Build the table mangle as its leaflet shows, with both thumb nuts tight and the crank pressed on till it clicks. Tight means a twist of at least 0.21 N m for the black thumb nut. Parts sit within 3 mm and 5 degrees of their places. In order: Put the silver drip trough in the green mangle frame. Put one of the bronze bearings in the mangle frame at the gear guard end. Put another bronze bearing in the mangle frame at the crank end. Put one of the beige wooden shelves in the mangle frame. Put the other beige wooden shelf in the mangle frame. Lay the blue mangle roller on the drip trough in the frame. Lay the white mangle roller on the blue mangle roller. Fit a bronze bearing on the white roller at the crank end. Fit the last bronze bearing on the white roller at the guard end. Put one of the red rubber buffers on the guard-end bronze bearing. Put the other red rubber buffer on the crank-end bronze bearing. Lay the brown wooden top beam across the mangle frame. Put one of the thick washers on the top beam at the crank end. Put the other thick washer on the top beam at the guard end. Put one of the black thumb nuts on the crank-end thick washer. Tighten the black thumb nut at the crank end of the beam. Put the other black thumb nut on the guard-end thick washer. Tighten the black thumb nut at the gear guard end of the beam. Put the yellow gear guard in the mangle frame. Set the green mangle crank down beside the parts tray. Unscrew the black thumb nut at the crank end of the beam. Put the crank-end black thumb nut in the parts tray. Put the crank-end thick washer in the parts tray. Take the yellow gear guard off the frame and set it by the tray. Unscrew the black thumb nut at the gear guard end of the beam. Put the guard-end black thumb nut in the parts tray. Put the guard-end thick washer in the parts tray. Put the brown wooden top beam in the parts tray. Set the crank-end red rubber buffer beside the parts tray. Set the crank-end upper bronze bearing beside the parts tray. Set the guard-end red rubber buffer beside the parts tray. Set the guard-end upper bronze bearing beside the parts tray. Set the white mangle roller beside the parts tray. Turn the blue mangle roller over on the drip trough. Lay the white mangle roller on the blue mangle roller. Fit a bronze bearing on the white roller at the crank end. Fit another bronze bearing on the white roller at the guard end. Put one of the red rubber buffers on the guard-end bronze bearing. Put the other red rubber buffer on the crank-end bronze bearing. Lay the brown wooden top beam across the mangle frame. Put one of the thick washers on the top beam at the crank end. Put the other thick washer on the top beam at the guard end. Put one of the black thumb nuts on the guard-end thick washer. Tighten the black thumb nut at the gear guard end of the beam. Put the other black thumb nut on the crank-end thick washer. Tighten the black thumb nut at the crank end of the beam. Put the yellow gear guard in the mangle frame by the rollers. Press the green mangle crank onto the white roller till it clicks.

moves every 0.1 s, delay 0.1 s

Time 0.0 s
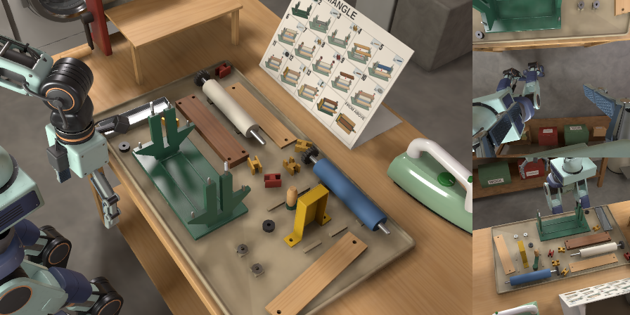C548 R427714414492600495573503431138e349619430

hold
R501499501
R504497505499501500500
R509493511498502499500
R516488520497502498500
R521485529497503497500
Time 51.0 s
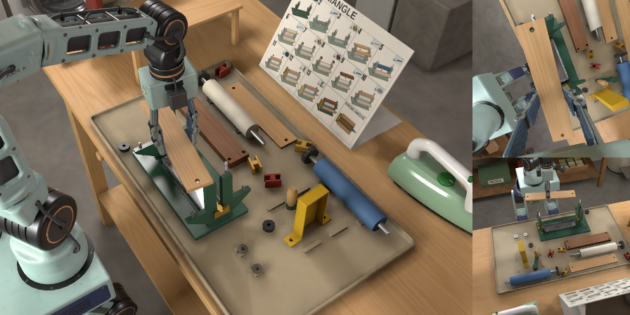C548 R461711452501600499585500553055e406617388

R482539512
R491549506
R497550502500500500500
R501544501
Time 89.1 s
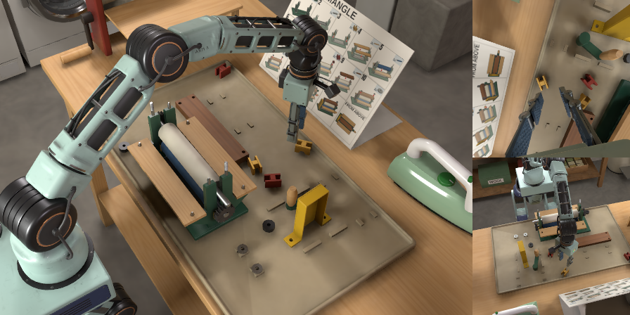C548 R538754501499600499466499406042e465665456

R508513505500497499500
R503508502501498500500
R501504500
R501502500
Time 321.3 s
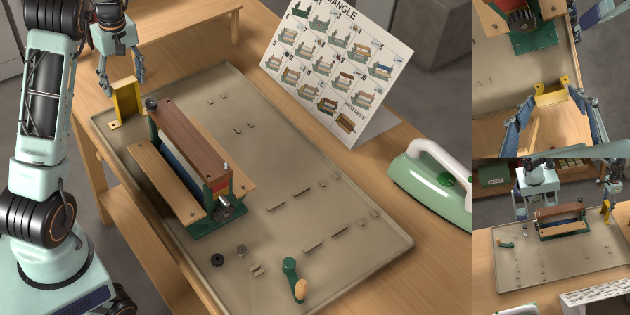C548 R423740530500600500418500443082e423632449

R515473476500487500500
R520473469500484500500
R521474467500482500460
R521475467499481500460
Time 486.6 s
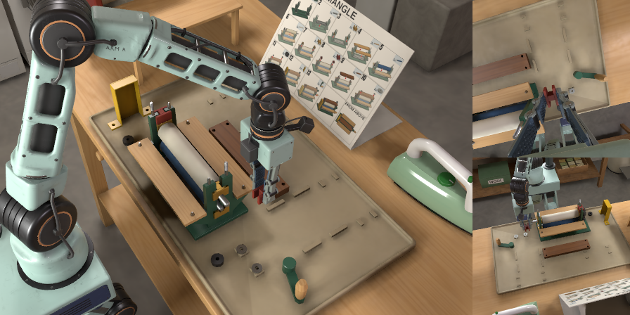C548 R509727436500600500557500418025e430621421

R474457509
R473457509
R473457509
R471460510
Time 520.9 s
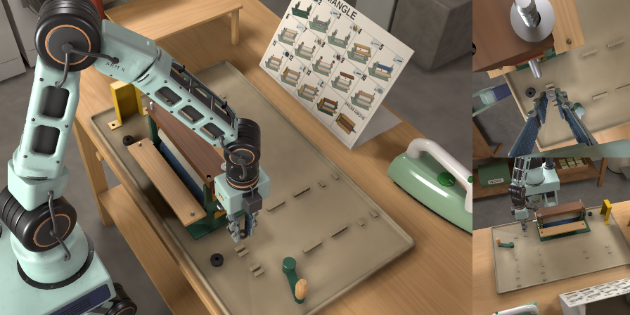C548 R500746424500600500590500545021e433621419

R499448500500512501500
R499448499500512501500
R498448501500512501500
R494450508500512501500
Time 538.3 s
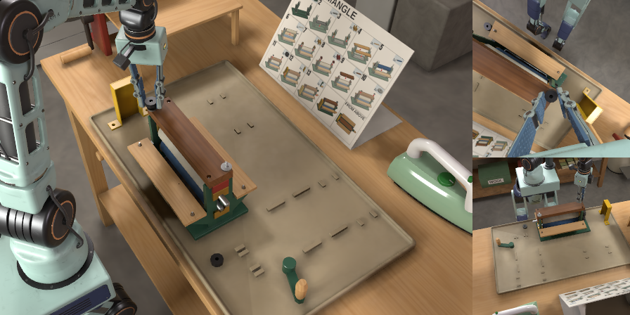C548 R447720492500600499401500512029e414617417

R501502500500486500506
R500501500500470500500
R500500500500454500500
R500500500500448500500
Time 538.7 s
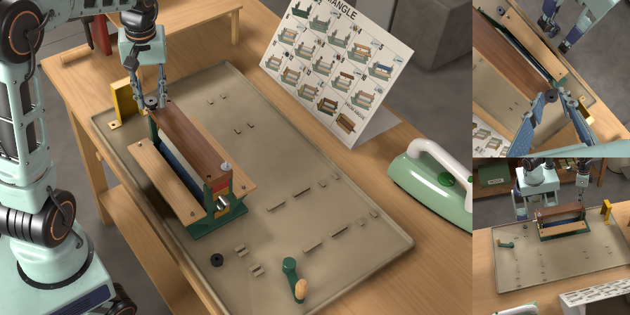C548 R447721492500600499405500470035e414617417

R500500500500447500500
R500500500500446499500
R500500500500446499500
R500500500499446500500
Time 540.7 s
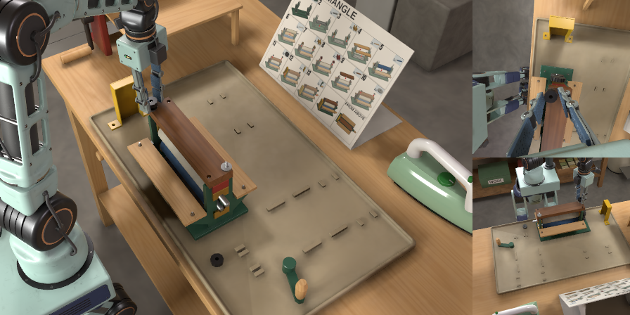C548 R447721492500600499527501596035e417618416

R500500500500447499500
R500500500500446499500
R500500500500446500500
R500500500499446500500
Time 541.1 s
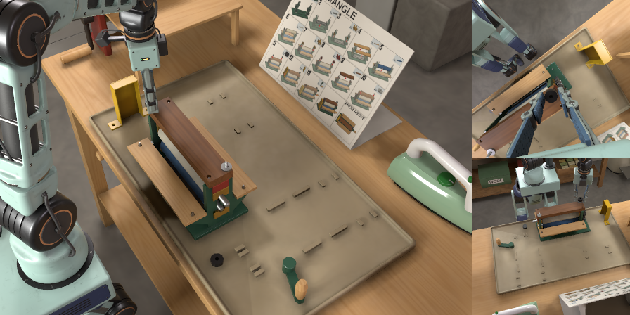C548 R447721492500600500458500591035e417617416

R500500500499450500487
R500500500500469500500
R500500500500493500500
R500500500500521500500
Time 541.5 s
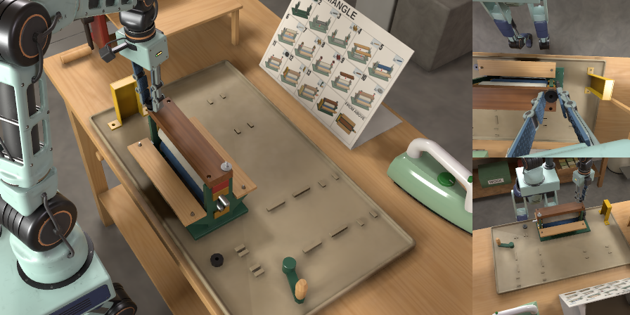C548 R447721492500600499425501566029e417618416

R500500500500543500500
R500500500501553500492
R500500500501555500500
R500500500501555500500
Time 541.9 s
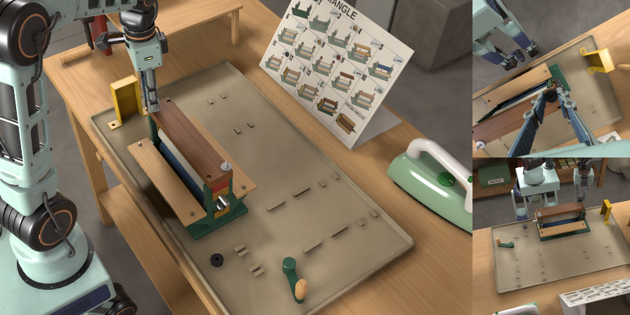C548 R447721492500600499493501600028e417618416

R500500500501555500500
R500500500501554500500
R500500500501555500500
R500500501501555500500
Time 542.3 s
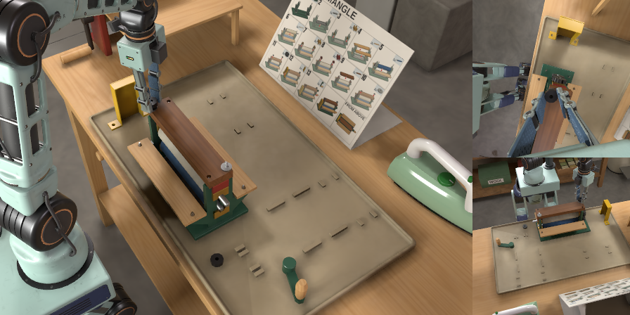C548 R447721491500600499568501573028e417618416

R500500501501554500500
R500500501501555500500
R500500501501555500500
R501500501501554500500
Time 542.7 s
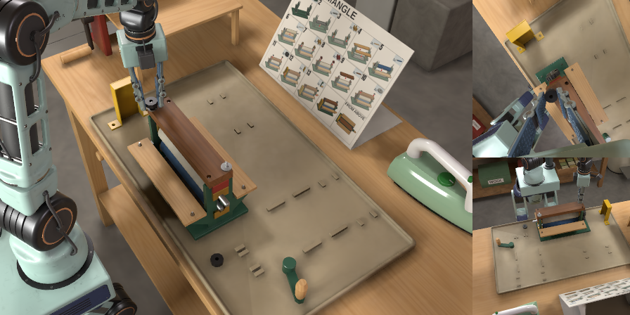C548 R447721491500600499600500500028e416618417

R501500501501555500500
R501500501501555499500
R501500501501555499500
R501500501501555500500
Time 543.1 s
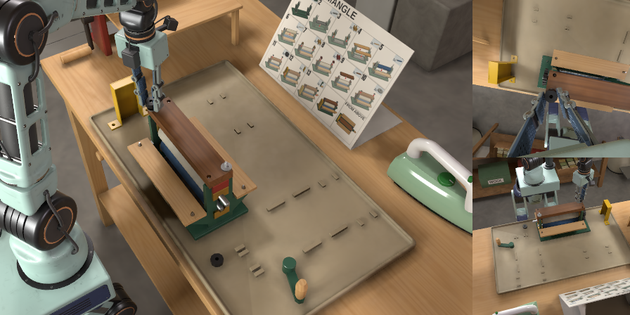C548 R447721491500600499568499427028e416617416

R501500501500556500500
R501500501500555500500
R501500501501555500500
R501500500501555500500
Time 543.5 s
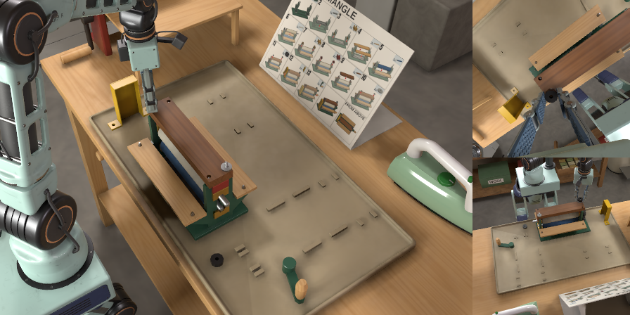C548 R447721492500600499492499400028e416618417

R501500500501554500500
R501500500501554499500
R501500500500556499500
R501500500501555500500
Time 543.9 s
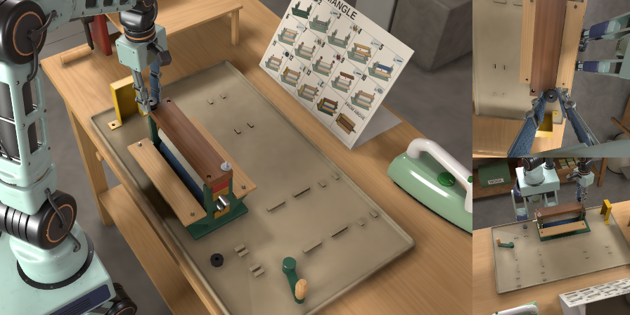C548 R447721492500600499422499438028e415618417

R501500500501555500500
R501500500500555500500
R501500500500552499500
R501500500500532499500
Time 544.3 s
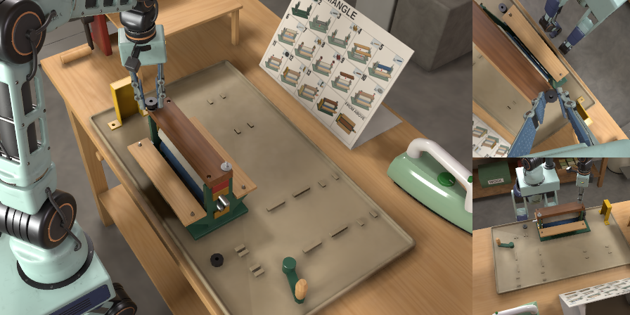C548 R447721492500600499400500502028e415618417

R501500500500512500500
hold
hold
R501500500500494500514
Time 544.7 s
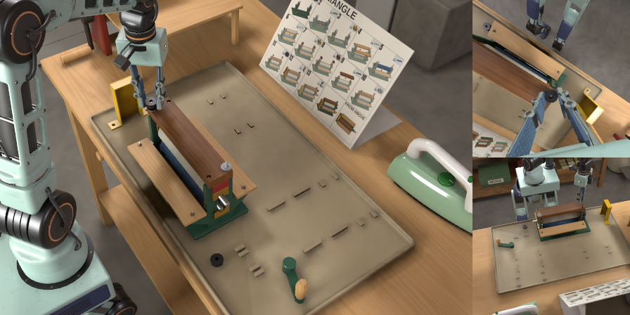C548 R447721492500600499401500513028e415618417

R501500500500485499507
R500500500500469499500
R499500500500454500500
R499500500499446500500
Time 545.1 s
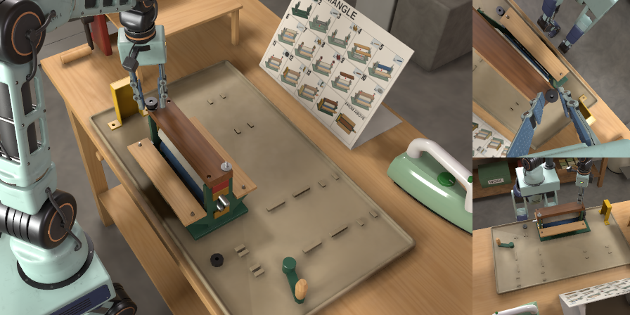C548 R447721492500600500408500460036e415617417

R500500500499446500500
R500500500500447500500
R500500499500447500500
R500500499500446500500
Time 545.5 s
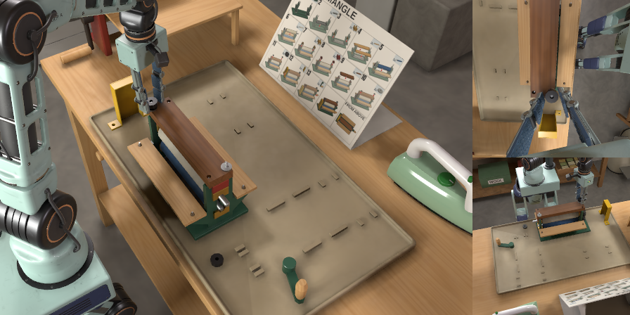C548 R447721492500600500465500406036e415617417

R500500500499446500500
R500500500499446500500
R500500501499446500500
R500500500500446500500
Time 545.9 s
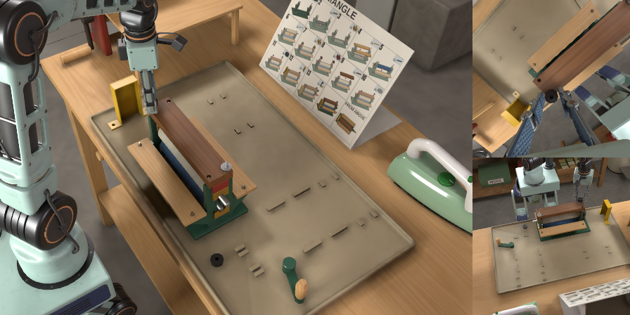C548 R447721492500600499534499406036e416618417

R500500500500446500500
R500500500500447500500
R500500500499446500500
R500500500499446500500
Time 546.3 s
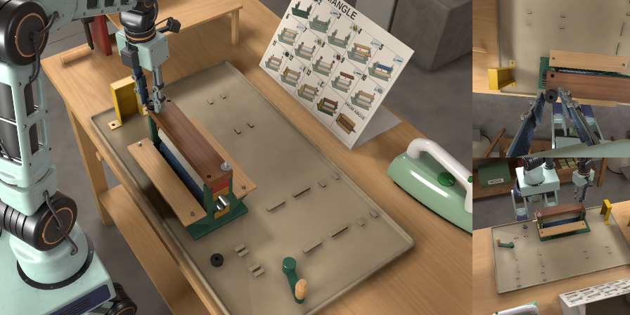C548 R447721492500600499591500460036e416618416

R500500500500446500500
R500500500500447500500
R500500500500446500500
R500500500500446500500
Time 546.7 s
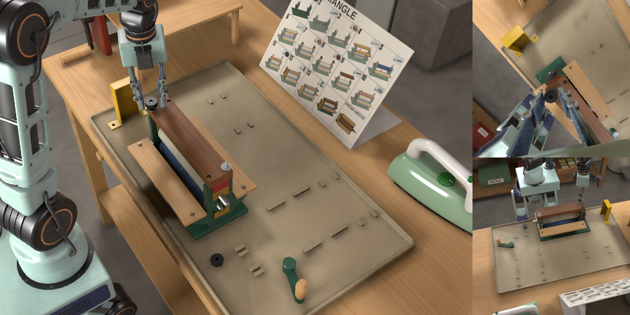C548 R447721492500600500588500547036e417618416

R500500500500447500500
R500500500499446499500
R500500500499446499500e497500502
R500500500500447500500
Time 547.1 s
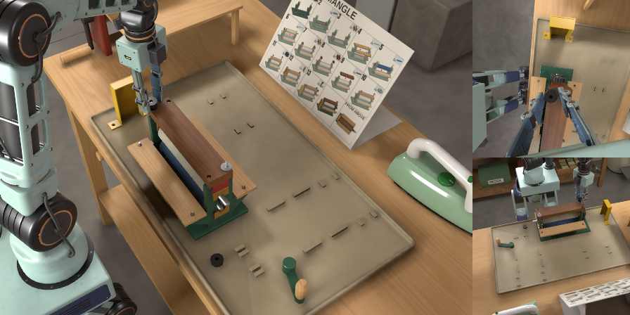C548 R447721492500600499526501597036e417618416

R499500500500446500500
R501500500500446500500
R500500500499446500500
R500500500499446500500
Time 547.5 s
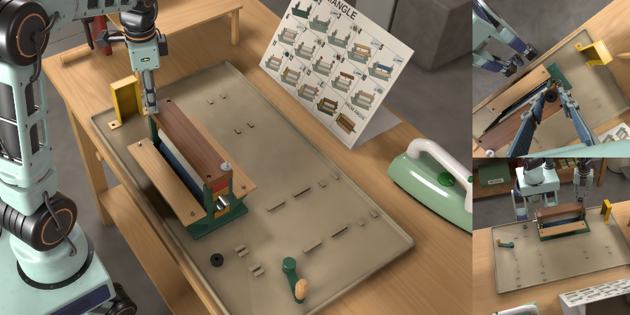C548 R447721492500600499458501591036e417618416

R500500500500450500486
R500500500500469500500
R500500500500493500500
R500500500500521500500
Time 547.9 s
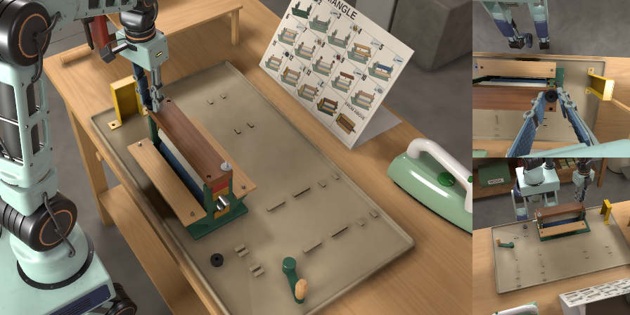C548 R447721492500600499422501562027e417618416

R500500500500543500500
R500500500500553500500
R500500500501555500500
R500500500501555500500
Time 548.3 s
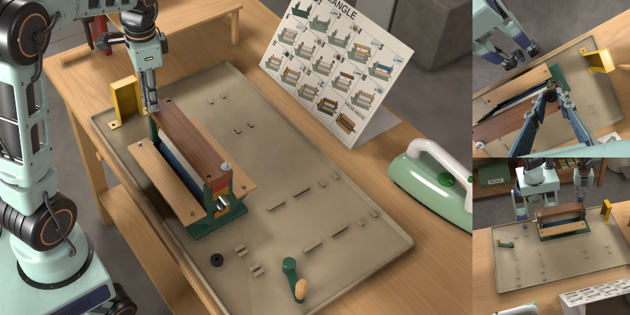C548 R447721492500600499482501598027e417618416

R500500500501555500500
R500500500501555500500
R500500500501556500500
R500500501501555500500
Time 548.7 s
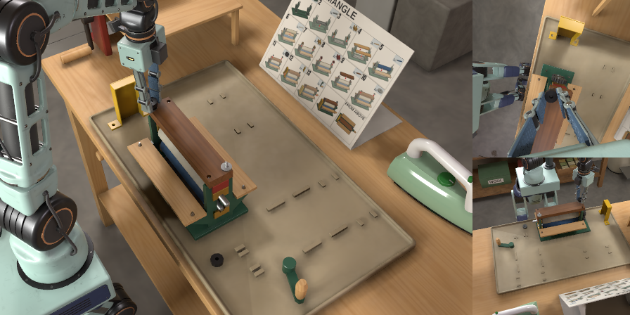C548 R447721491500600499560501580027e417617416

R500500501500554500500
R500500501500555500500
R500500501501556499500
R501500501501555499500
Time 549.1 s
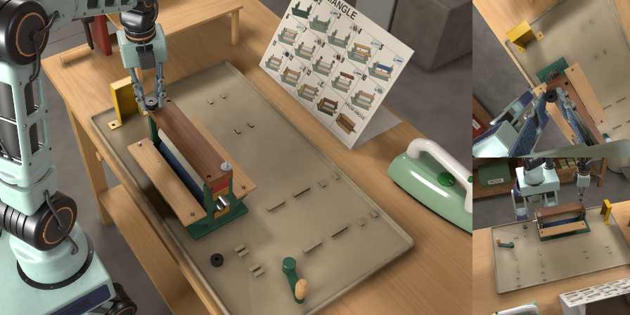C548 R447721491500600499600500500027e416617417

R501500501501555500500
R501500501501555500500
R501500501501555500500
R501500501501555500500
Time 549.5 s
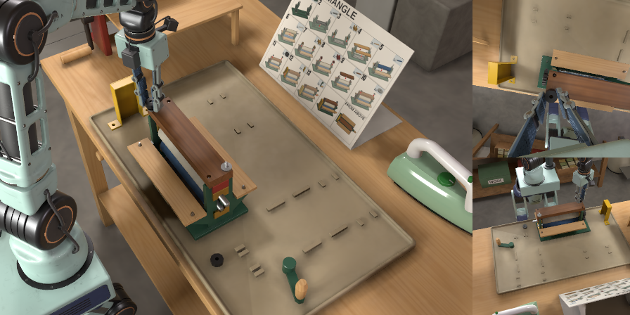C548 R447721491500600499575499434027e416617417

R501500501501554500500
R501500501501554500500
R501500501501555500500
R501500500501556500500
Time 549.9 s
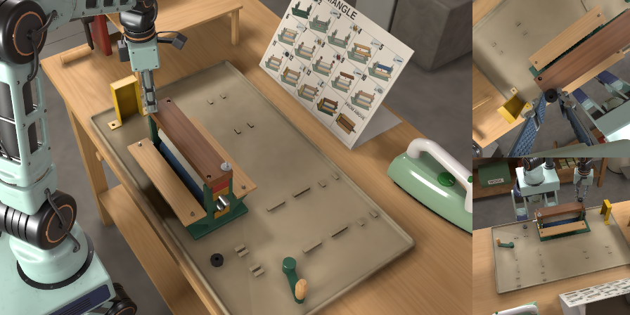C548 R447721492500600499503499400027e416618417

R501500500501555500500
R501500500501555499500
R501500500501555499500
R501500500501555499500
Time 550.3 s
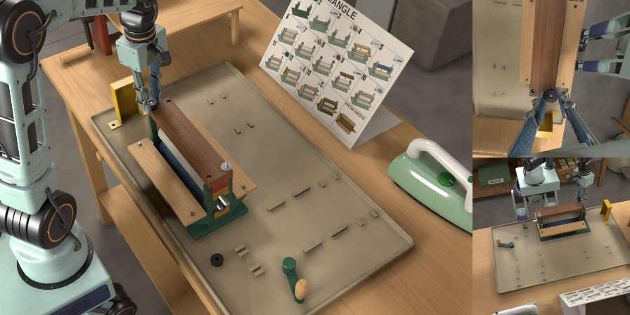C548 R447721492500600499422499438027e415618417

R501500500500555500500
R501500500500555500500
R501500500500551500500
R501500500500531500500
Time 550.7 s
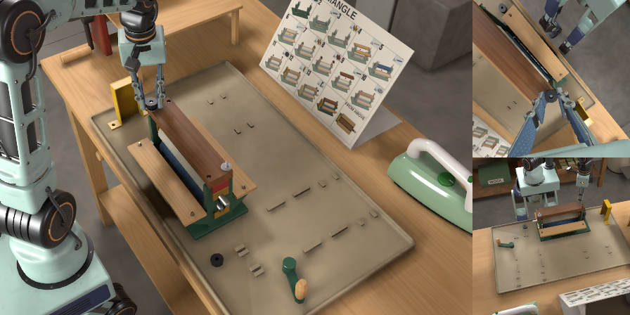C548 R447721492500600499400500508027e415618418

R501500500500512500500
hold
hold
R501500500500494499514
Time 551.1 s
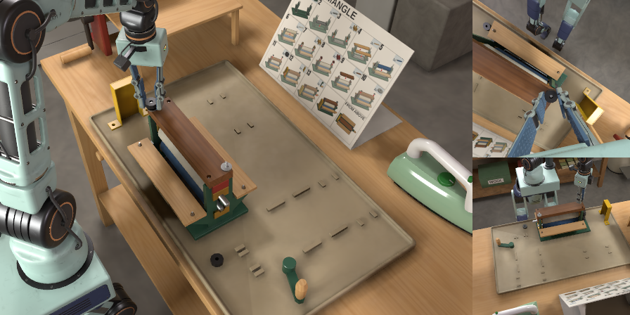C548 R447721492500600499401500512027e415618418

R501500500500485499508
R501500500500469500500
R499500500500454500500
R499500500500447500500
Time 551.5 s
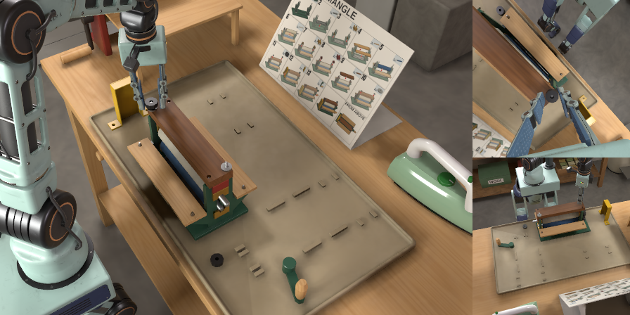C548 R448721492500600499404500470035e415617417

R500500500500446500500
R500500500499446500500
R500500500499446500500
R500500500500447500500
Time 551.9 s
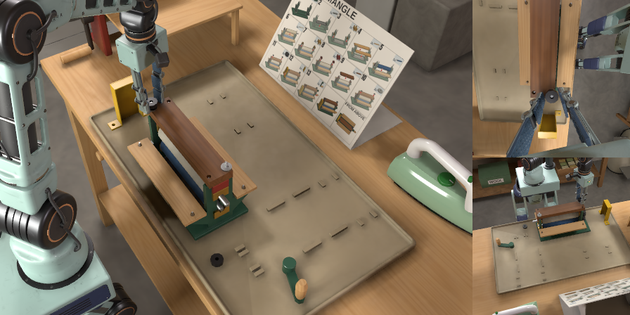C548 R447721492500600499465499406035e415618417

R500500500500446500500
R500500499500446500500
R500500500499446500500
R500500500499446500500
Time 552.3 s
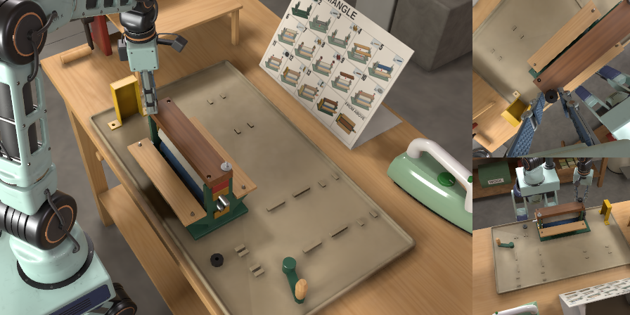C548 R447721492500600499534499406035e416617417

R500500500500447500500
R500500500500446500500
R500500500500445500500
R500500500499446500500
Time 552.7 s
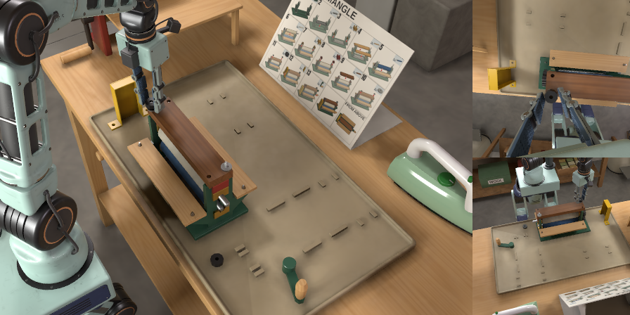C548 R447721492500600500595500470035e416617417

R500500500499446499500
R500500500500447499500
R500500500500446500500
R500500500500446500500
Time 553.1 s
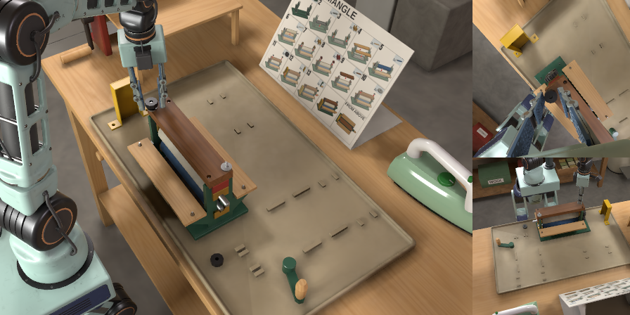C548 R447721492500600500588500547035e417617416

R500500500499447500500
R499500500499446500500
R500500500500447500500
R500500500500447500500
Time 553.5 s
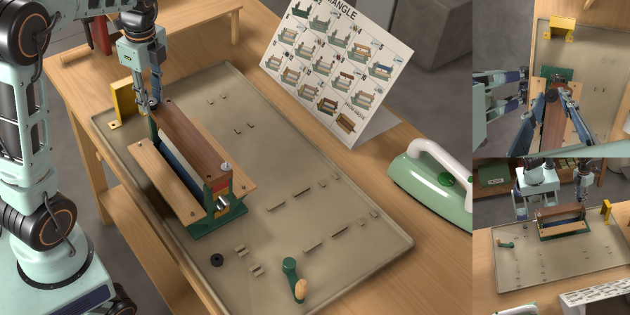C548 R447721492500600499536500593035e417618416

R500500500500446500500
R500501500499445500500
R500500500499446500500
R500500500500447500500
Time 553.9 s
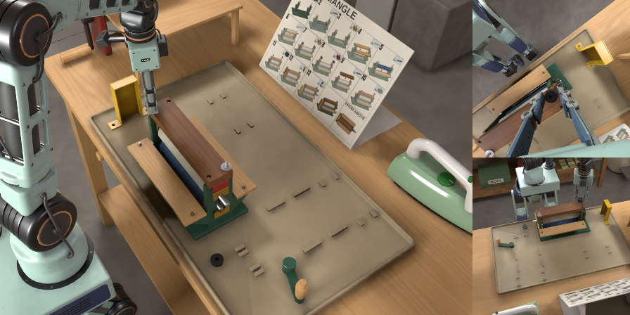C548 R447721492500600499458501591035e418618416

R500500500500449500487
R501500500500468500500
R500500500500493500500
R500500500500522500500
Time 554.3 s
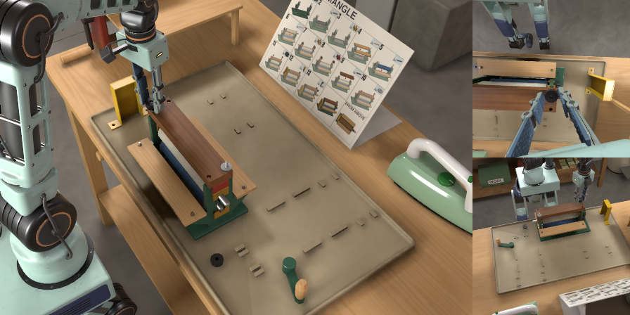C548 R447721492500600499422500562035e418618416

R500500500501543500500
R500500500501553500500
R500500500500554500500
R500500500500555500500
